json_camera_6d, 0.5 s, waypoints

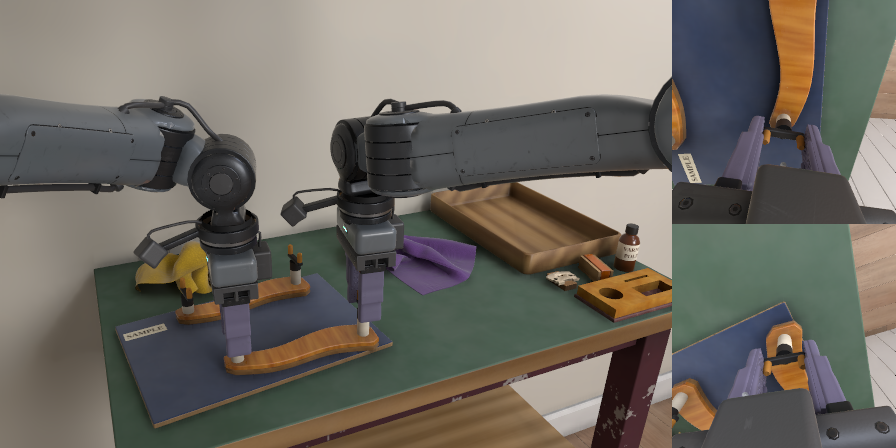R 36 101 777, 0 91 41, 25 39 -88, 39. L -122 134 729, 0 91 41, 28 39 -88, 39. Base. Camera 480, 0 -91 -41
{"right": {"position": [0.036, 0.101, 0.777], "rotation": [0.967, -0.106, 0.232, 0.255, 0.391, -0.884], "gripper": 0.039}, "left": {"position": [-0.122, 0.134, 0.729], "rotation": [0.960, -0.111, 0.255, 0.278, 0.390, -0.878], "gripper": 0.039}, "base": [0.000, 0.000, 0.000]}

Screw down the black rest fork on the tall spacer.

{"right": {"position": [0.036, 0.102, 0.777], "rotation": [0.967, -0.106, 0.232, 0.255, 0.391, -0.884], "gripper": 0.029}, "left": {"position": [-0.122, 0.134, 0.729], "rotation": [0.967, -0.100, 0.232, 0.253, 0.393, -0.884], "gripper": 0.029}, "base": [0.000, 0.000, 0.000]}
